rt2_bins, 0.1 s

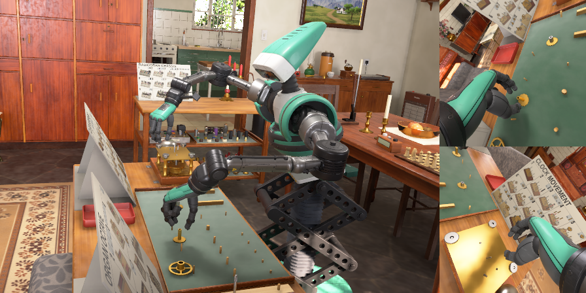R 577 -28 156, 0 -1 -100, 71 70 -1, 33, tips 14 23 125, 24 70 126, 6 71 125, -10 40 66, -21 40 59. L 528 504 63, 0 0 -100, -81 58 0, 30, tips 15 -24 124, 24 -69 125, 6 -69 125, -10 -40 66, -22 -39 60. Base. Camera 603 1579 595, -15 -95 -27, -99 13 8

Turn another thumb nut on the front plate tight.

0 126 135 129 128 130 142 167 128 128 128 128 128 128 128 128 128 128 128 128 128 128 128 128 128 128 128 128 128 175 128 128 128 128 128 128 128 128 128 128 128 128 128 128 128 128 128 128
